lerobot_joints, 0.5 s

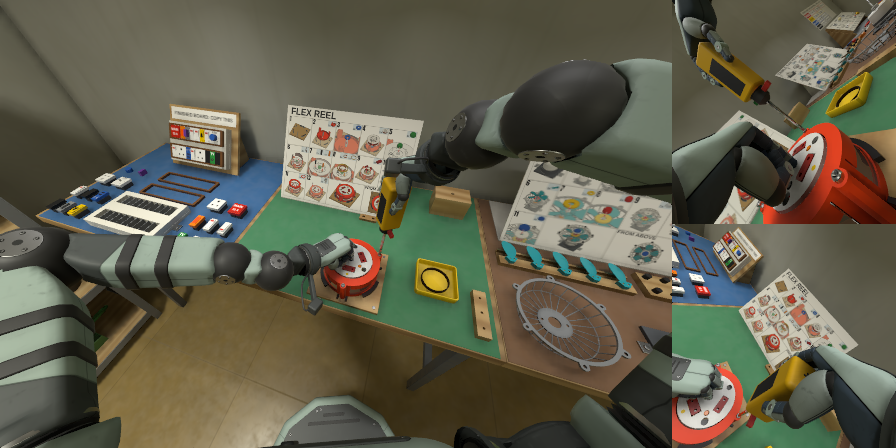R joints 151 40 69 115 67 -17 -8, 454 -125 240, -2 20 -98, 100 3 -1, 36, tips 11 16 104, 19 64 105, 4 66 106, -13 68 102. L joints 107 36 66 128 8 30 -74, 444 -56 74, 29 -42 -86, -49 70 -52, 0, tips 18 -37 68, 14 -40 104, 5 -36 62, -9 -34 56. Torso joints 638. Base. Camera 133 -5 520, 69 -4 -72, -6 -100 0
{"right_j1.pos": 150.6, "right_j2.pos": 39.7, "right_j3.pos": 69.3, "right_j4.pos": 115.3, "right_j5.pos": 67.3, "right_j6.pos": -16.8, "right_j7.pos": -7.9, "right_grip.pos": 45, "right_thumb_x.pos": 10.6, "right_thumb_y.pos": 16.3, "right_thumb_z.pos": 103.8, "right_index_x.pos": 18.9, "right_index_y.pos": 63.7, "right_index_z.pos": 105.4, "right_middle_x.pos": 4.3, "right_middle_y.pos": 66.2, "right_middle_z.pos": 105.5, "right_ring_x.pos": -13.0, "right_ring_y.pos": 68.3, "right_ring_z.pos": 102.1, "left_j1.pos": 106.6, "left_j2.pos": 36.5, "left_j3.pos": 65.9, "left_j4.pos": 128.0, "left_j5.pos": 7.7, "left_j6.pos": 30.3, "left_j7.pos": -73.9, "left_grip.pos": 0, "left_thumb_x.pos": 18.1, "left_thumb_y.pos": -37.1, "left_thumb_z.pos": 67.8, "left_index_x.pos": 14.5, "left_index_y.pos": -39.8, "left_index_z.pos": 104.5, "left_middle_x.pos": 5.3, "left_middle_y.pos": -36.5, "left_middle_z.pos": 62.3, "left_ring_x.pos": -8.7, "left_ring_y.pos": -34.0, "left_ring_z.pos": 55.8, "t1.pos": 638.4, "forward.pos": 0.0, "left.pos": 0.0, "turn_left.pos": 0.0}

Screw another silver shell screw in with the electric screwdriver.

{"right_j1.pos": 149.0, "right_j2.pos": 44.3, "right_j3.pos": 68.8, "right_j4.pos": 111.5, "right_j5.pos": 60.6, "right_j6.pos": -23.9, "right_j7.pos": -27.8, "right_grip.pos": 25, "right_thumb_x.pos": 27.3, "right_thumb_y.pos": 56.2, "right_thumb_z.pos": 85.0, "right_index_x.pos": 16.6, "right_index_y.pos": 43.7, "right_index_z.pos": 100.2, "right_middle_x.pos": 2.2, "right_middle_y.pos": 53.5, "right_middle_z.pos": 101.5, "right_ring_x.pos": -11.9, "right_ring_y.pos": 58.7, "right_ring_z.pos": 100.7, "left_j1.pos": 105.8, "left_j2.pos": 36.2, "left_j3.pos": 65.3, "left_j4.pos": 127.6, "left_j5.pos": 7.7, "left_j6.pos": 30.3, "left_j7.pos": -74.8, "left_grip.pos": 0, "left_thumb_x.pos": 18.1, "left_thumb_y.pos": -37.2, "left_thumb_z.pos": 67.8, "left_index_x.pos": 15.6, "left_index_y.pos": -32.5, "left_index_z.pos": 101.4, "left_middle_x.pos": 5.3, "left_middle_y.pos": -36.4, "left_middle_z.pos": 62.2, "left_ring_x.pos": -8.7, "left_ring_y.pos": -34.0, "left_ring_z.pos": 55.7, "t1.pos": 638.4, "forward.pos": 0.0, "left.pos": 0.1, "turn_left.pos": 0.0}
